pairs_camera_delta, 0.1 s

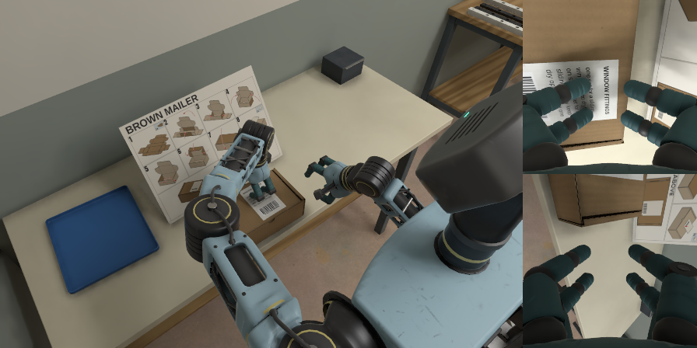R 150 18 1025, -40 5 92, -43 -89 -14, 39, tips 18 -28 131, 19 27 131, -19 28 131, -19 -28 131. L -25 37 1083, -7 56 83, -58 -70 42, 29, tips 19 20 109, 19 -26 113, -19 -26 113, -19 19 109. Base. Camera 1720, -2 -66 -75

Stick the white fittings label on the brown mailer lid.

R: position x=+0 y=+1 z=-1 rotation rx=+0.1 ry=+0.0 rz=+0.0 grip=+1 thumb thumb_x=+0 thumb_y=+0 thumb_z=-1 index index_x=+0 index_y=+1 index_z=+1 middle middle_x=+0 middle_y=+0 middle_z=+0 ring ring_x=+0 ring_y=+0 ring_z=+0 | L: position x=+11 y=+19 z=-4 rotation rx=+0.1 ry=+0.0 rz=+0.0 grip=+3 thumb thumb_x=+0 thumb_y=-1 thumb_z=+0 index index_x=+0 index_y=-2 index_z=+0 middle middle_x=+0 middle_y=+2 middle_z=-2 ring ring_x=+0 ring_y=+0 ring_z=+1 | base forward=+0 left=+0 turn_left=+0.0
